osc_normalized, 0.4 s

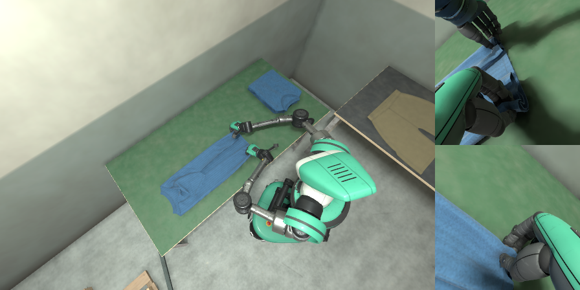R 629 -226 19, -1 3 -100, 94 -35 -2, 0, tips 15 44 122, 21 57 125, 4 56 124, -12 52 122, -27 54 109. L 442 -153 18, 6 -5 -100, -93 35 -7, 0, tips 16 -43 122, 22 -57 125, 4 -56 124, -13 -53 122, -28 -55 109. Base. Camera 333 427 1366, 24 -34 -91, -87 -50 -4

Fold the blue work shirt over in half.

[0.020, 0.022, 0.221, -0.062, 0.050, 0.013, 0.99, 0.000, 0.000, 0.000, -0.003, -0.006, 0.001, 0.002, -0.009, 0.000, 0.000, 0.000, 0.000, 0.000, 0.000, 0.000, 0.011, 0.023, 0.221, -0.048, -0.026, 0.000, 0.99, 0.000, 0.000, 0.000, -0.005, 0.006, -0.003, -0.002, 0.010, -0.003, 0.000, 0.008, 0.001, 0.006, 0.005, 0.000, 0.000, 0.000, 0.000]
